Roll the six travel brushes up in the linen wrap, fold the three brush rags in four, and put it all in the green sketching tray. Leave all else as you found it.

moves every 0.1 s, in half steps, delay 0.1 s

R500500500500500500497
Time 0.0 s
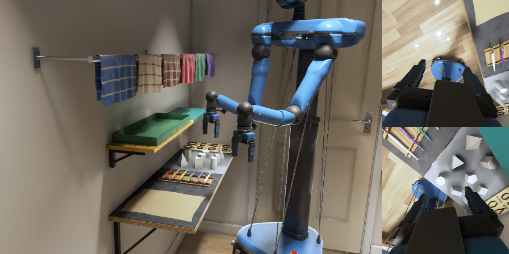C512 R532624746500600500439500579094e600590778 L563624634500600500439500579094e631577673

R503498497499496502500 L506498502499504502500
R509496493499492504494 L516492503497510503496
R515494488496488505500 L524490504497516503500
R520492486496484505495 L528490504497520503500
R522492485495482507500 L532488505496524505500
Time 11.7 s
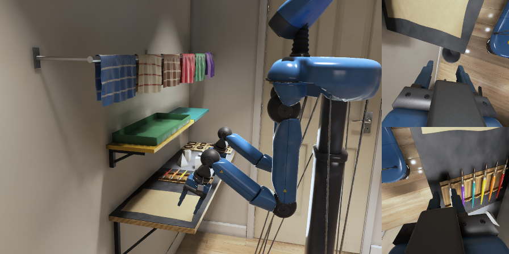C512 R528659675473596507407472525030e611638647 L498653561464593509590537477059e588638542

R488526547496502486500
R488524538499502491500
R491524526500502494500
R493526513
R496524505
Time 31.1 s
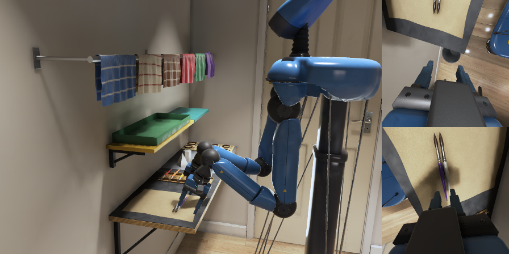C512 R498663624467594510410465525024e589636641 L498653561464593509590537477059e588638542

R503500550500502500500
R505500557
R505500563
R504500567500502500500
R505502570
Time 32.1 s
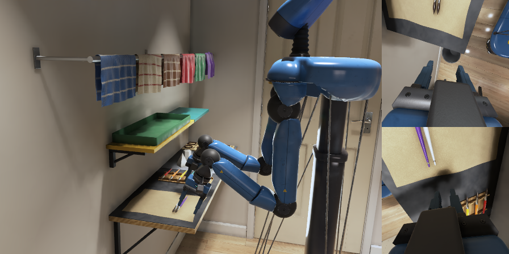C512 R500664658467594510410466527024e593637648 L498653561464593509590537477059e588638542

R503502575
R504504578
R503506575
R502506571
R500506559
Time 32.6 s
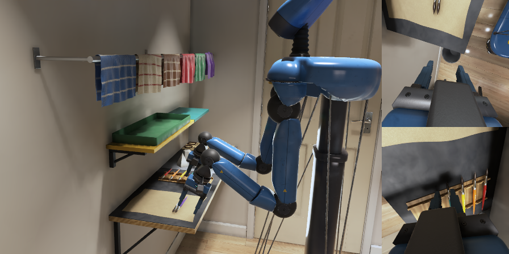C512 R501665679467594509410466527024e592637652 L498653561464593509590537477059e588638542

R500508547
R499512533
R498516525
R500520519
R500524517
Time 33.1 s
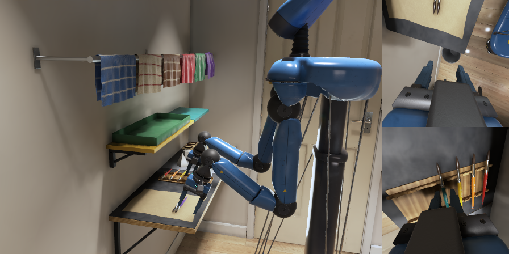C512 R501668691467594509410466527024e590636655 L498653561464593509590537477059e588638542

R500522513
R499516508
R501510504
hold
hold
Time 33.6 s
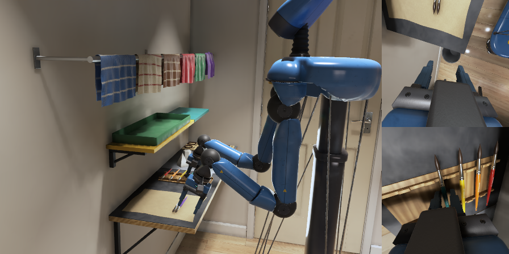C512 R500673694467594510410466527024e590636656 L498653561464593509590537477059e588638542

R500500500500500500494
hold
hold
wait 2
R500500500500500500494
hold
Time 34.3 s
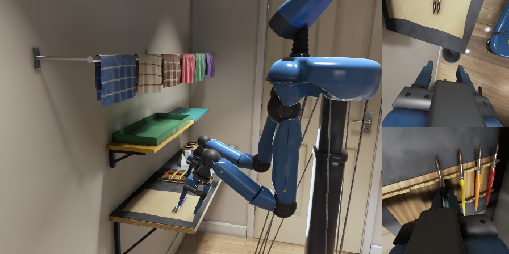C512 R500673694467594510410466527013e590636656 L498653561464593509590537477059e588638542

R500500500500500500496
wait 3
R500500500500500500497
R500500500500500500497
R500500500500500500497
hold
R500494500500500500497
R502486501
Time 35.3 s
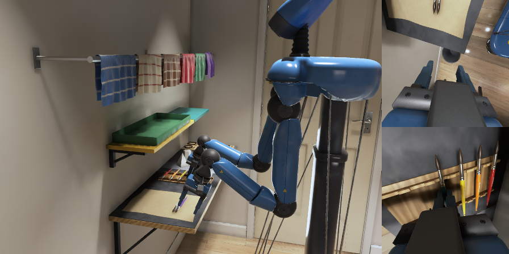C512 R500673694468594510410466527010e590636656 L498653561464593509590537477059e588638542

R502482501
R503482499
R502482494
R503486486501500503500
R504492472502500507500
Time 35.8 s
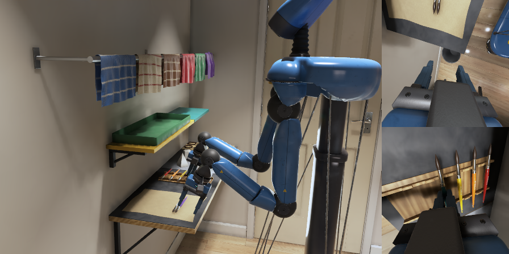C512 R501668694467594510410466527010e590636656 L498653561464593509590537477059e588638542

R503492456503500510500
R500492441503498510500
R500492430504498512500
R499494425504498514500
R500496423502498511500
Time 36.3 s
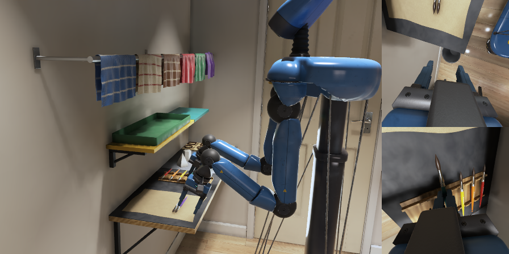C512 R501666678458590513414456525010e598638651 L498653561464593509590537477059e588638542

R497496425501498509500
R496496428502498507500
R495498430501500504500
R493500432
R493502430
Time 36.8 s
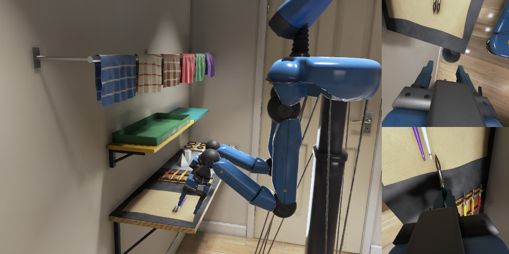C512 R500666658452586514417450524010e605638648 L498653561464593509590537477059e588638542

R492502427
R491500425
R489500424
R488502426
R489504428
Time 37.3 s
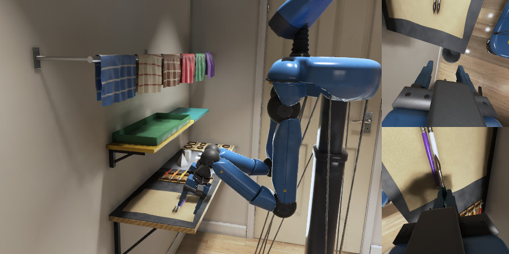C512 R498666637452587514417450524010e601638646 L498653561464593509590537477059e588638542

R490502433
R490504439
R490504450
R493504461
R495506473
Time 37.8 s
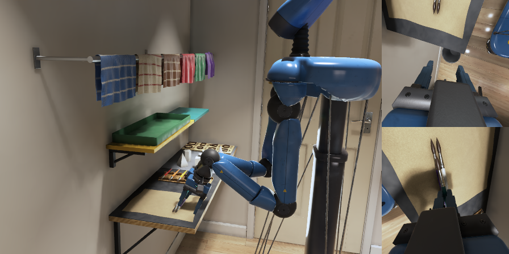C512 R495667621452587514417450524010e595637642 L498653561464593509590537477059e588638542

R496510482
R497514484
R496518488
R497518490
R498516493
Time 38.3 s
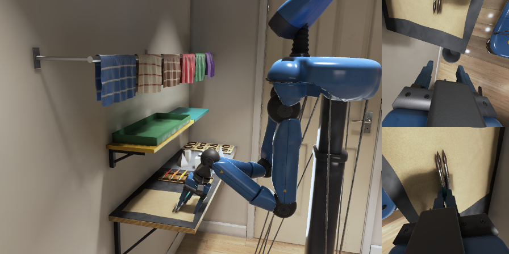C512 R494671616452587514417450524010e593637640 L498653561464593509590537477059e588638542

R499510496
hold
hold
R500500500500500500507
hold
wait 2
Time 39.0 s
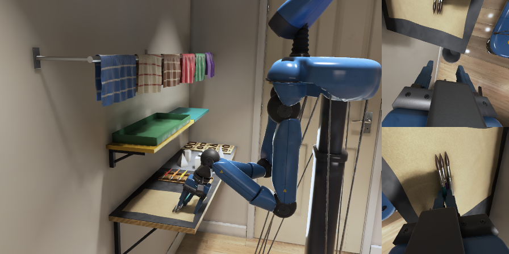C512 R493673615452587514417450524013e593637640 L498653561464593509590537477059e588638542

hold
hold
R505494498
R510486497
R511482498
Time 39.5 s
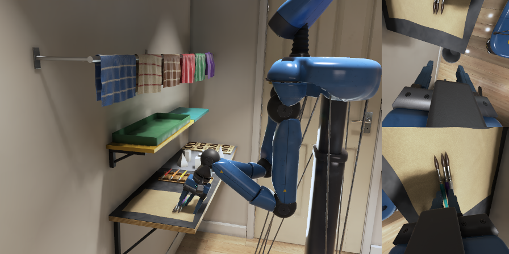C512 R494672615452587514417450524017e593637640 L498653561464593509590537477059e588638542

R510478501501500498504
R514474515499500491500
R517470529495500483507
R520472539493500478500
R519478541493498478500
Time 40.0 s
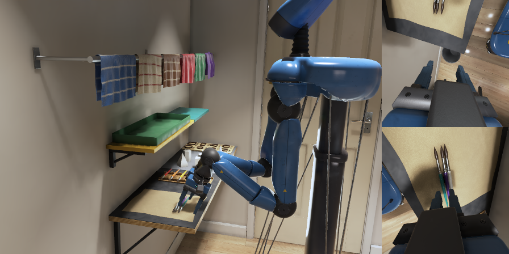C512 R498665619460591512413458525024e593637641 L498653561464593509590537477059e588638542

R512488526496498486500
R504496508499500496500
hold
hold
hold
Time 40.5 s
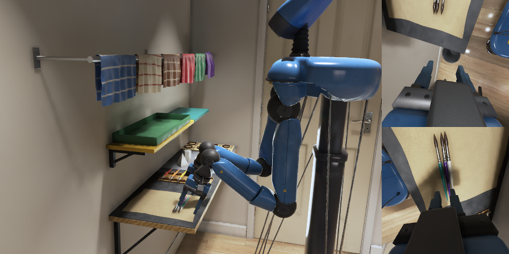C512 R500663623467594509409466525024e591636642 L498653561464593509590537477059e588638542

hold
R497500520
R494500540502502501500
R494500551501502503500
R494498559
R493500568501502503500
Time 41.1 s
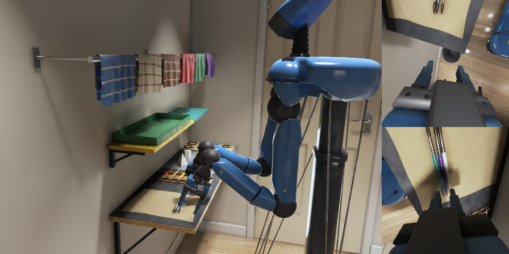C512 R499663631466594510410465525024e591636643 L498653561464593509590537477059e588638542

R492500571501502503497
R493500574501502503500
R492500576
R490500575
R489500573502502501500
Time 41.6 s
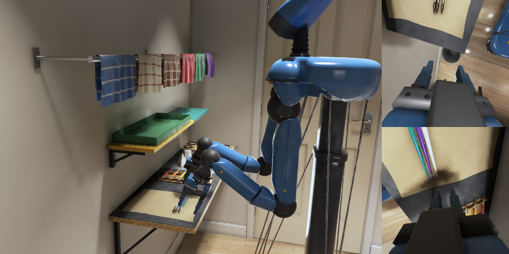C512 R497663651465593510411463527021e593637647 L498653561464593509590537477059e588638542

R488502574
R488502576
R486502580
R485502584
R486504582
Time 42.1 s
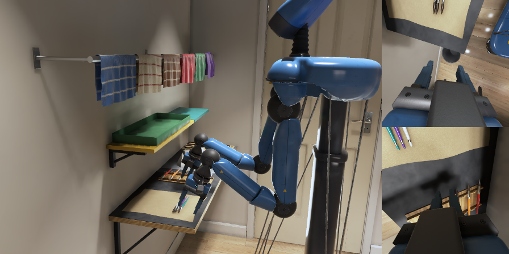C512 R493664672465593511411463527021e588636651 L498653561464593509590537477059e588638542

R486506574
R489506562
R491506550
R495512537
R498516525
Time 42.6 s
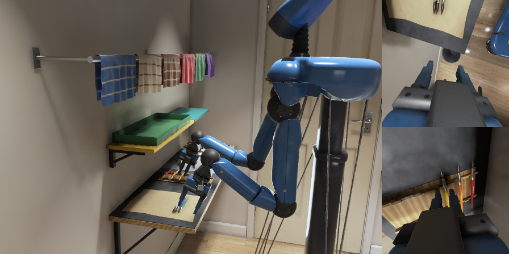C512 R490666691465593511411463527021e582634657 L498653561464593509590537477059e588638542

R498522518
R498524516
R500522513
R499516508
R501508504
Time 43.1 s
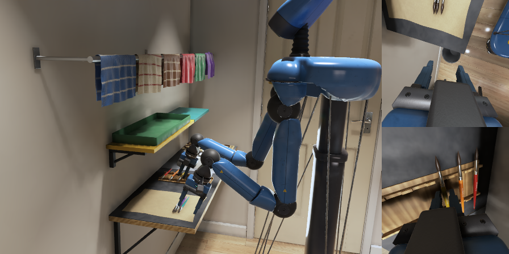C512 R489672697465593511411463527021e582633659 L498653561464593509590537477059e588638542

hold
R500500500
hold
R500500500500500500494
hold
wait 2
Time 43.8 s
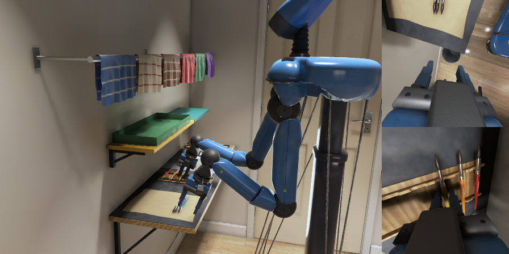C512 R489673697464593511411463527021e582633659 L498653561464593509590537477059e588638542

R501500498500500500495
hold
R500500500500500500496
hold
R500500500500500500496
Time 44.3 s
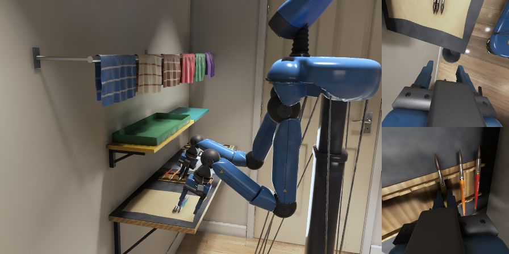C512 R489673697464593512411463527011e582633659 L498653561464593509590537477059e588638542

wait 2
R502490501
R502482501
R502480501
R503482497
R504486489499500502500
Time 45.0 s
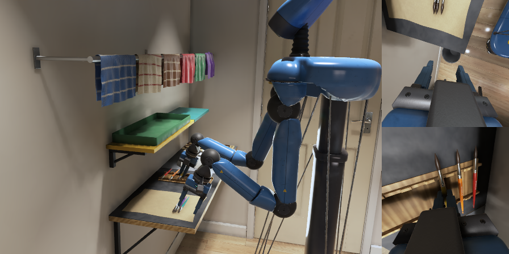C512 R490670697464593512411463527011e582633659 L498653561464593509590537477059e588638542

R506488479501498504500
R512492462500498506500
R512492447502500507500
R515492433503498510500
R516494425502498511500
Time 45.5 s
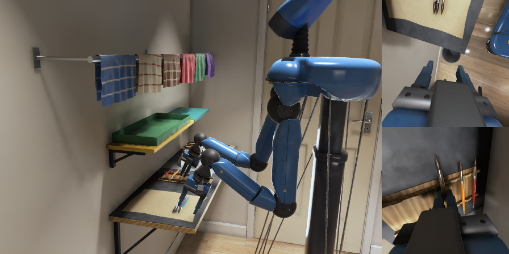C512 R492667689460591512413459526011e587635655 L498653561464593509590537477059e588638542

R516496419501498509500
R514496418501498509500
R513496422502498507500
R510498425501498504500
R509500427
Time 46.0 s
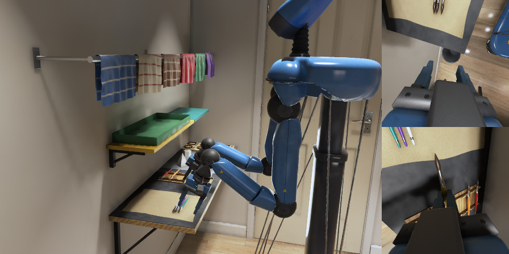C512 R496666667452587513416450524011e600638649 L498653561464593509590537477059e588638542

R507500428
R505500425
R505500421
R503500420
R501502420
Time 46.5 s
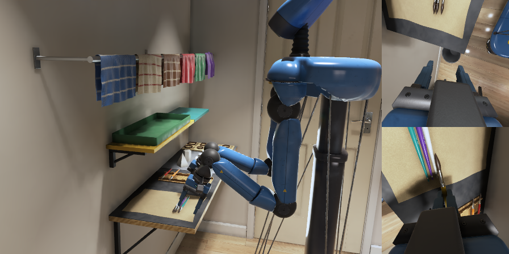C512 R498666646452587513417450523011e602638647 L498653561464593509590537477059e588638542

R502502422
R500502428
R499502436
R499504442
R498504453
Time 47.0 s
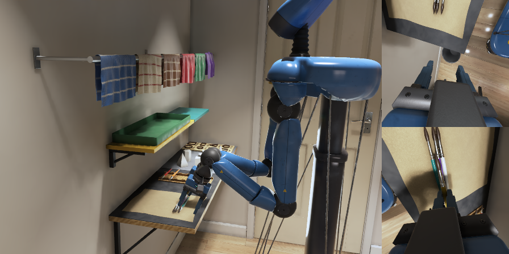C512 R498666625452587513417450523011e599638644 L498653561464593509590537477059e588638542

R496504464
R496508475
R495512483
R498516489
R498518489
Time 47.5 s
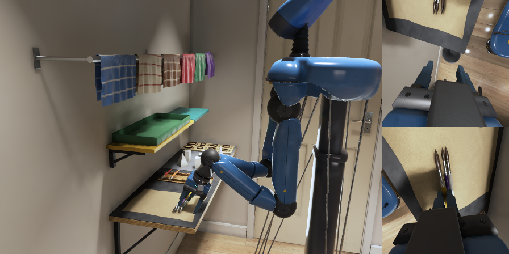C512 R497669616452587513417450523011e596637641 L498653561464593509590537477059e588638542

R497518490
R498512493
R501506498
R500502500
hold
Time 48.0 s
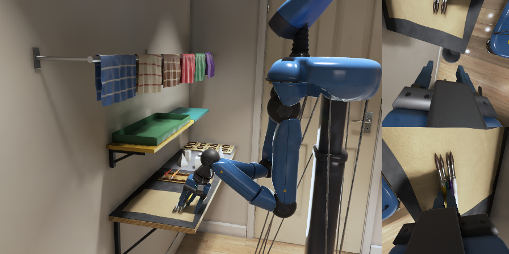C512 R497672614452587513417450523011e595637641 L498653561464593509590537477059e588638542

hold
R500498500500500500510
R500498500500500500506
hold
hold
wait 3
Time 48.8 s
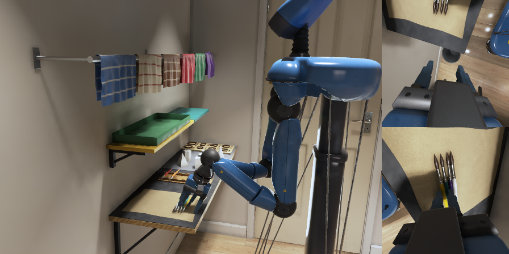C512 R497672614452587513417450523017e595637641 L498653561464593509590537477059e588638542

hold
R504494499
R510488497
R511484498
R513482500501500498503
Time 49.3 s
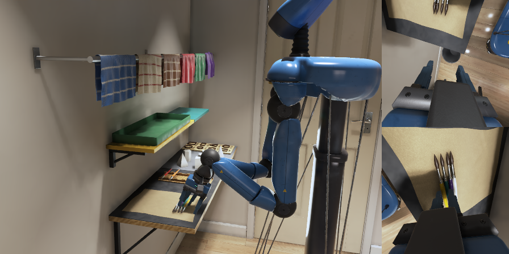C512 R498671614452587513417450523017e596637641 L498653561464593509590537477059e588638542

R514476514499500491500
R517472529495500483507
R519472541495500479500
R519476541495500479500
R513486524496502486500
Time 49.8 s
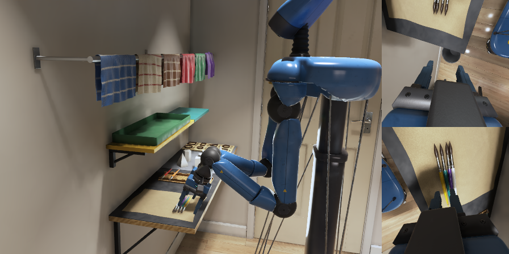C512 R502665619461592511412460524024e595637642 L498653561464593509590537477059e588638542

R504496508
R500498500500500500500
hold
R499500504
R493500521
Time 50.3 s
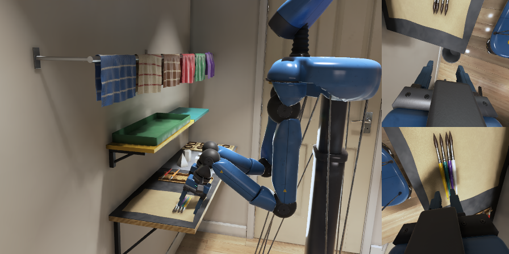C512 R504663622467594509410466525024e593637642 L498653561464593509590537477059e588638542

R487500542501502503500
R484500558
R481500565501500503500
R478500573501500503500
R477502577501502504497
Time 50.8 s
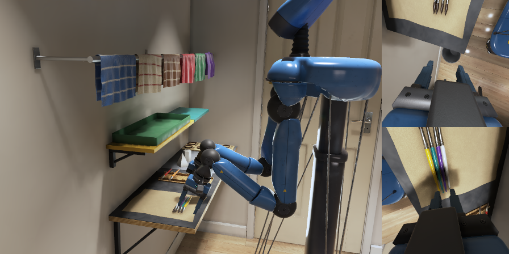C512 R500663634465593510410464526024e593637644 L498653561464593509590537477059e588638542

R476500579502502505500
R476500580
R477500577
R476502572
R475502570
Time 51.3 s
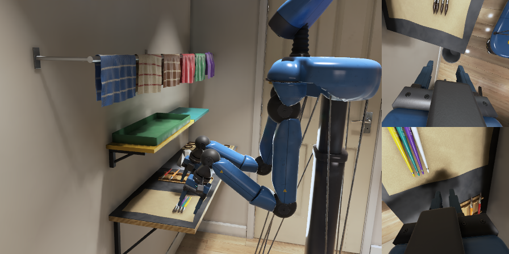C512 R493663656463592511411462526021e590636648 L498653561464593509590537477059e588638542

R475500570501502503500
R474502572
R473502571500500500500
R471502570
R471504568
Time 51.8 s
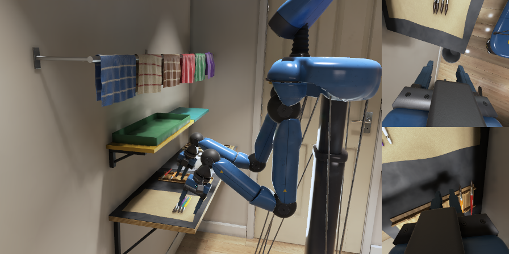C512 R486664676463592511412461527021e582634653 L498653561464593509590537477059e588638542

R475504563
R480504557
R485506548
R488506538
R492510529
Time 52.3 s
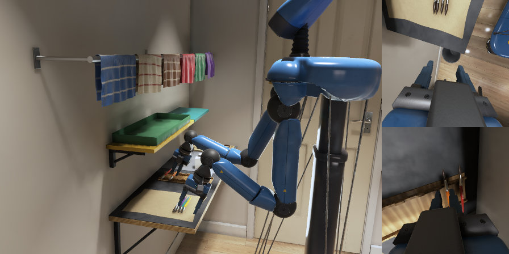C512 R479666693463592511412461527021e574631660 L498653561464593509590537477059e588638542

R496516524
R497522520
R499524515
R500522513
R499516510
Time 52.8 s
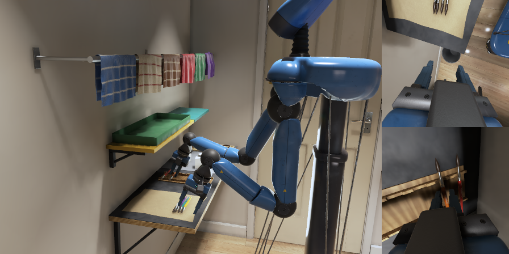C512 R478671699463592511412461526021e573629663 L498653561464593509590537477059e588638542

R501508504
hold
hold
R500500500500500500494
hold
hold
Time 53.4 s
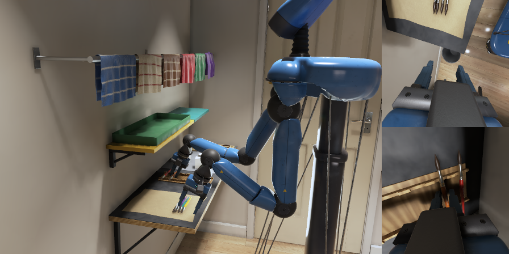C512 R478673701462592511412461527021e573629663 L498653561464593509590537477059e588638542

hold
R500500500500500500495
hold
R500500500500500500496
hold
